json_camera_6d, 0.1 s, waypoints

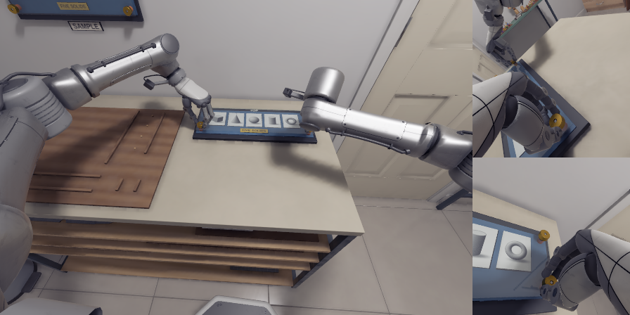R 252 -108 708, 0 66 75, 52 -64 56, 13, tips 16 36 133, 26 62 134, 7 70 135, -11 46 60. L -129 -127 726, 1 67 75, -95 -23 21, 13, tips 17 -37 133, 26 -71 136, 6 -63 134, -11 -47 60. Base. Camera 506, 0 -66 -75
{"right": {"position": [0.252, -0.108, 0.708], "rotation": [-0.853, -0.393, 0.345, 0.523, -0.640, 0.564], "gripper": 0.013, "thumb": [0.016, 0.036, 0.133], "index": [0.026, 0.062, 0.134], "middle": [0.007, 0.070, 0.135], "ring": [-0.011, 0.046, 0.060]}, "left": {"position": [-0.129, -0.127, 0.726], "rotation": [-0.307, 0.711, -0.632, -0.952, -0.226, 0.208], "gripper": 0.013, "thumb": [0.017, -0.037, 0.133], "index": [0.026, -0.071, 0.136], "middle": [0.006, -0.063, 0.134], "ring": [-0.011, -0.047, 0.060]}, "base": [0.000, 0.000, 0.000]}

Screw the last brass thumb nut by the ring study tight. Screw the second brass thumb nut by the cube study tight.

{"right": {"position": [0.255, -0.108, 0.708], "rotation": [-0.853, -0.389, 0.349, 0.523, -0.634, 0.570], "gripper": 0.001, "thumb": [0.018, 0.063, 0.122], "index": [0.024, 0.055, 0.132], "middle": [0.006, 0.052, 0.128], "ring": [-0.011, 0.045, 0.061]}, "left": {"position": [-0.129, -0.128, 0.725], "rotation": [-0.459, 0.665, -0.589, -0.888, -0.344, 0.305], "gripper": 0.001, "thumb": [0.016, -0.060, 0.124], "index": [0.022, -0.048, 0.128], "middle": [0.006, -0.057, 0.131], "ring": [-0.011, -0.046, 0.061]}, "base": [0.000, 0.000, 0.001]}
